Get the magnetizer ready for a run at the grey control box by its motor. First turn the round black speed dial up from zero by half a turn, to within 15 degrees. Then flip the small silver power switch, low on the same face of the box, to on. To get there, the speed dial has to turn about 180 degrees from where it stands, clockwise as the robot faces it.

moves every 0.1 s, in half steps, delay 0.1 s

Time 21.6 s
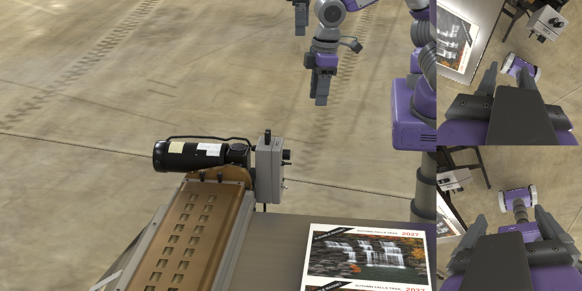C525 R556645763500600500519500598094e624590795 L558670677489599498483500599044e634585687

L493596509512468518500
L494594511514468518500
L494592513514468516500
L496586512516468516500
L498580512516468518500
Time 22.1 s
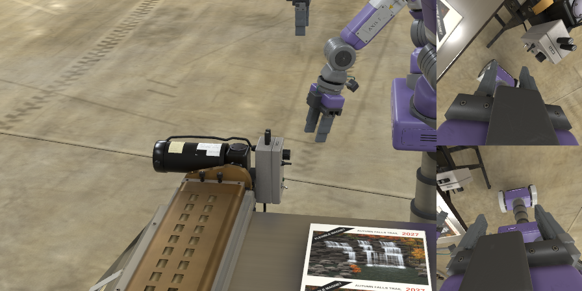C525 R556645763500600500519500598094e624590795 L557696680474597503456485588044e626588685

L500572512514468518500
L502564514512470516500
L502556514514472516500
L502548514516474518500
L502540516517476521500
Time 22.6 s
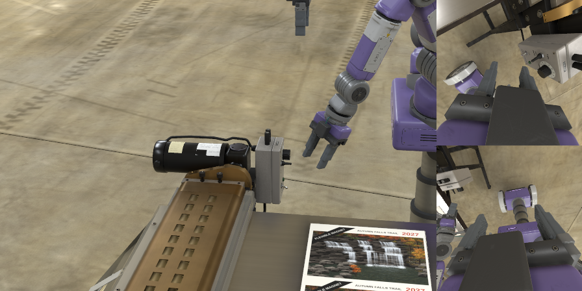C525 R556645763500600500519500598094e624590795 L557716684457590506435464568044e615597675

L499532518521478523500
L499524520523482526500
L497518520524488530500
L497512520524492530500
L497508520524494532500
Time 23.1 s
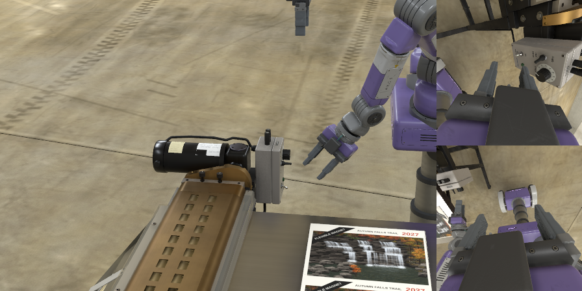C525 R556645763500600500519500598094e624590795 L557723688438578513436441549044e616609662

L495502521524494532500
L495498521524496532500
L495494520523496534500
L495494518521494533500
L493492517521494533500
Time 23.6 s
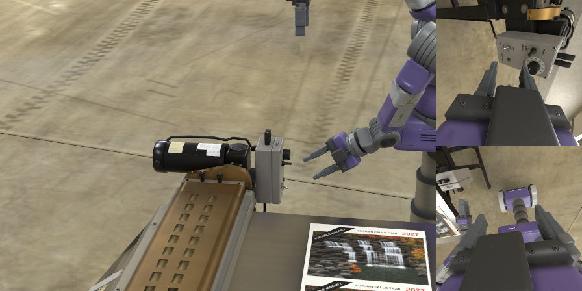C525 R556645763500600500519500598094e624590795 L556723694418552524455416530044e621628646

L493488519519494533500
L495486520519492533500
L495486518519492533500
L494486513520490531500
L496484514518490529500
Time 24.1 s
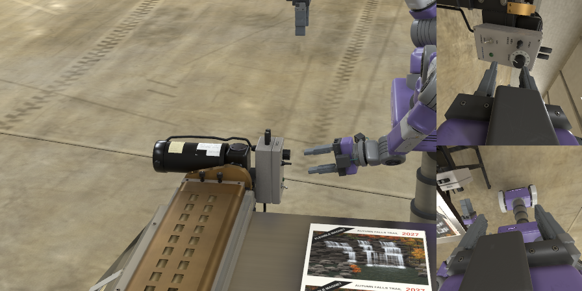C525 R556645763500600500519500598094e624590795 L554720699405520525482402511044e627652638

L496486512513492524500
L499492510508494517500
L499496504
L500498500502498502500
L500500500
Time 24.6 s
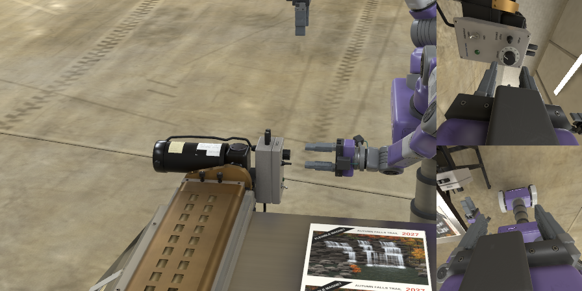C525 R556645763500600500519500598094e624590795 L553717701402500519500400500044e629667637

hold
L498500502
L487500504
L473500506
L458500508
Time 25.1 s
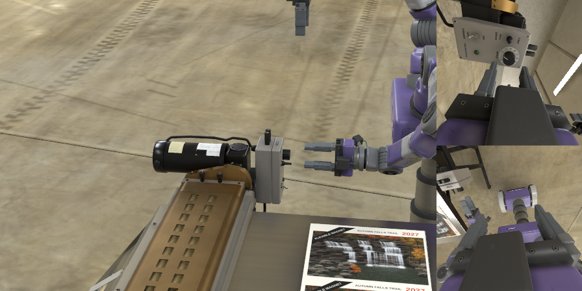C525 R556645763500600500519500598094e624590795 L552717701402500519500400500044e629667638

L450500509
L454500509
L465500507
L477500505
L485500504500500500474
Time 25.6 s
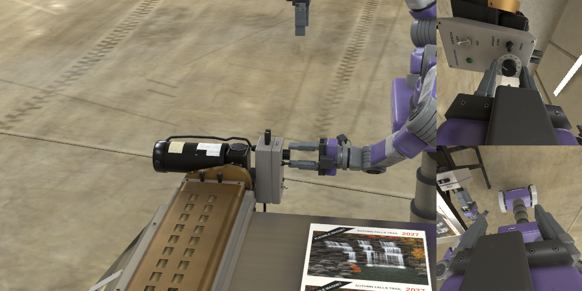C525 R556645763500600500519500598094e624590795 L541717704402500519500400500044e621668640

L492500501
hold
hold
L500500500
hold
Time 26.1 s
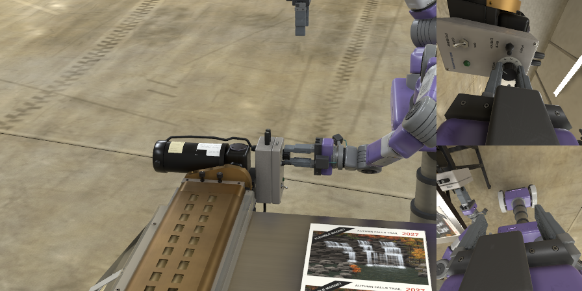C525 R556645763500600500519500598094e624590795 L539717704402500519500400500029e619669641

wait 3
L500500500486500502500
L500500500465500507500
L500500500438500511500
L500500500415500516500
L500500500402500518500
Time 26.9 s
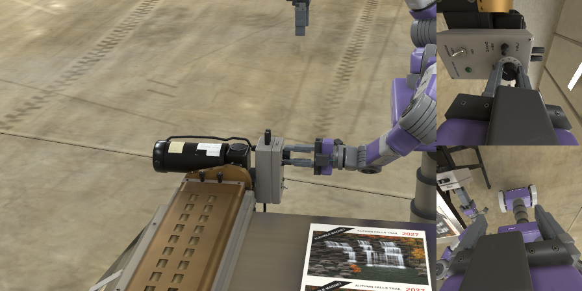C525 R556645763500600500519500598094e624590795 L539717704402500519506406532029e614665642

L500500500400500518500
L500500500400500518500
L500500500402500518500
L500500500402500518500
L500500500400500518500
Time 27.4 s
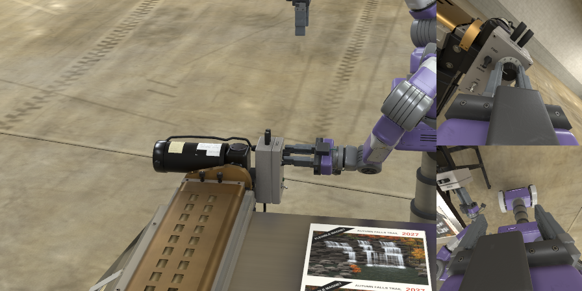C525 R556645763500600500519500598094e624590795 L539717704402500519517461590029e606659646

L500500500400500520500
L500500500400500518500
L500500500400500518500
L500500500400500518500
L500500500402500518500
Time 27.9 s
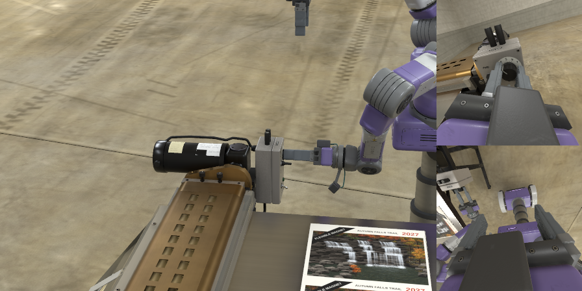C525 R556645763500600500519500598094e624590795 L539717704402500519516550585029e597654653

L500500500402500518500
L500500498409500517500e476486525
L500500498417500516500
L500500498440500511500
L500500498463500507500
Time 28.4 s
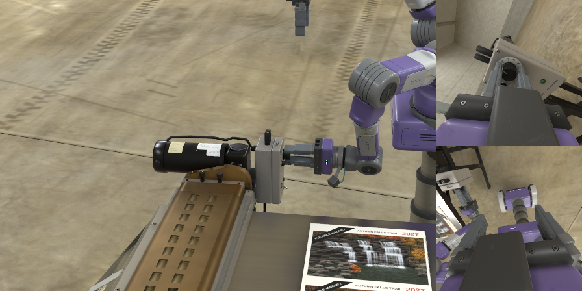C525 R556645763500600500519500598094e624589795 L539717704402500519503598518029e589650661

L500500498481500503500
hold
hold
L500500498500500500511
hold
hold
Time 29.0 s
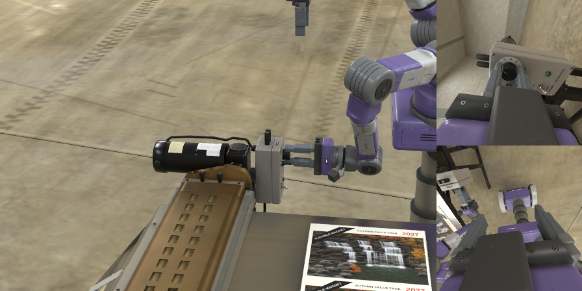C525 R556645763500600500519500598094e624589795 L539717704402500519500600499029e588649663

hold
hold
L500500502
L502500502
L512500500
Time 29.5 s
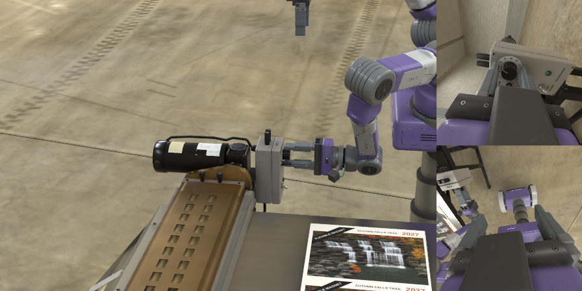C525 R556645763500600500519500598094e624589795 L539717704402500519500600500040e588649663

L523500495
L531508492
L534520489502500500460
L527546482
L516568474500500500500
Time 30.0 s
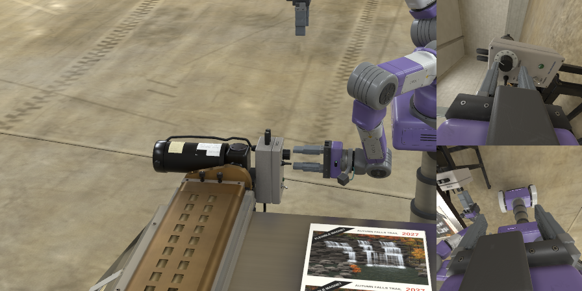C525 R556645763500600500519500598094e624589795 L546720702402500519500600500040e589652661

L505584468
L496586469
L491572476
L488552484
L485534492
